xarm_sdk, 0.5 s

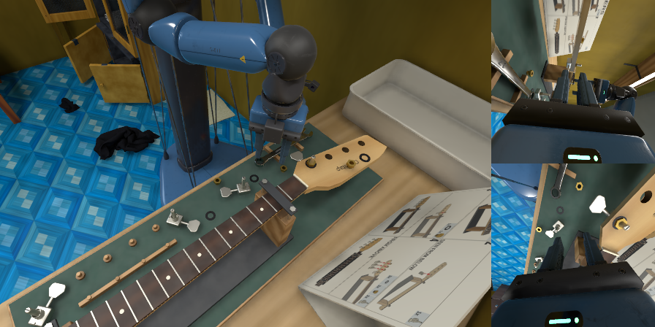R 466 -148 168, 0 1 -100, 84 54 0, 40. L 401 29 134, 86 -52 0, 0 0 100, 20. Base. Camera 697 -456 605, -44 44 -78, 66 75 6
right.set_servo_cartesian([465.7, -148.0, 168.5, 179.7, -0.2, 122.4])
right.set_gripper_position(360)
left.set_servo_cartesian([401.0, 28.6, 133.9, 90.1, -0.2, 58.8])
left.set_gripper_position(178)
base.move(0.0, 0.0, 0.0)

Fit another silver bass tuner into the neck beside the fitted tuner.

right.set_servo_cartesian([432.2, -179.7, 103.1, 180.0, 0.3, 164.2])
left.set_servo_cartesian([400.9, 28.5, 134.0, 90.0, -0.2, 58.9])
base.move(0.1, 0.0, 0.0)
